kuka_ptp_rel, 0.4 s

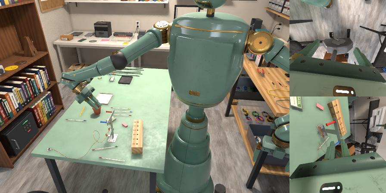R joints 76 18 109 50 37 148 33, 392 -469 232, -16 67 -73, -22 69 69, 20. L joints 20 66 -40 107 91 -95 61, 350 392 168, 0 0 -100, 0 100 0, 110. Torso joints 491. Base. Camera 1085 166 854, -76 -38 -53, -44 90 -1

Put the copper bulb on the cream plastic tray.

R: PTP_REL {A1 0.48, A2 -0.69, A3 -0.60, A4 1.78, A5 -0.60, A6 0.86, A7 -1.88}
L: PTP_REL {A1 1.09, A2 1.37, A3 -1.49, A4 1.02, A5 -0.19, A6 1.62, A7 0.23}
SET_torso({t1 -33.5})
